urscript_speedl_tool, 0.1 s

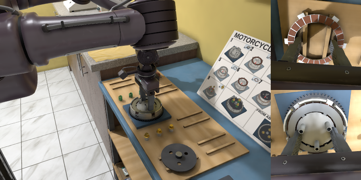R 24 519 697, 0 100 0, -40 0 92, 56. L 49 550 975, 0 100 0, 40 0 -92, 56. Base. Camera 580, -2 55 83, 100 4 0

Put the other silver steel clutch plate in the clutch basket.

speedl(in_tool([0.000, 0.000, 0.000, 0.00, 0.00, 0.00]), a=5) # right
rq_move(136) # right
speedl(in_tool([0.000, 0.000, 0.000, 0.00, 0.00, 0.00]), a=5) # left
rq_move(90) # left
set_base([0.000, 0.000, 0.00])
